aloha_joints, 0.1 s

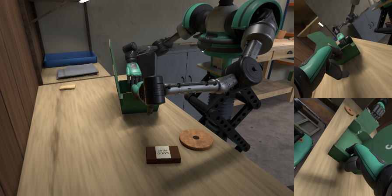R joints 43 42 -44 100 79 -76 -46, 453 -114 869, -1 -4 -100, 9 99 -4, 4, tips 15 42 123, 20 61 124, 5 60 123, -13 60 120, -28 61 109. L joints 55 33 -22 51 103 -107 -92, 525 243 939, -8 -45 -89, 16 88 -45, 50, tips 15 -14 124, 21 -79 125, 4 -79 125, -12 -80 122, -28 -82 109. Torso joints 277. Base. Camera 740 833 1241, -31 -86 -40, -94 34 -1
[0.961, 0.574, -0.392, 0.886, 1.794, -1.859, -1.599, 0.52, 0.015, -0.014, 0.124, 0.021, -0.079, 0.125, 0.004, -0.079, 0.125, -0.012, -0.080, 0.122, -0.028, -0.082, 0.109, 0.744, 0.731, -0.765, 1.753, 1.386, -1.322, -0.801, 0.04, 0.015, 0.042, 0.123, 0.020, 0.061, 0.124, 0.005, 0.060, 0.123, -0.013, 0.060, 0.120, -0.028, 0.061, 0.109, 0.277, 0.000, 0.000, 0.000]

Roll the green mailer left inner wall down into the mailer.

[0.911, 0.563, -0.369, 1.028, 1.818, -1.819, -1.490, 0.52, 0.015, -0.014, 0.124, 0.021, -0.079, 0.125, 0.004, -0.080, 0.125, -0.012, -0.080, 0.122, -0.028, -0.082, 0.109, 0.743, 0.731, -0.765, 1.750, 1.387, -1.321, -0.806, 0.00, 0.015, 0.059, 0.115, 0.020, 0.047, 0.119, 0.005, 0.053, 0.120, -0.013, 0.060, 0.120, -0.028, 0.061, 0.109, 0.277, 0.000, 0.000, 0.000]
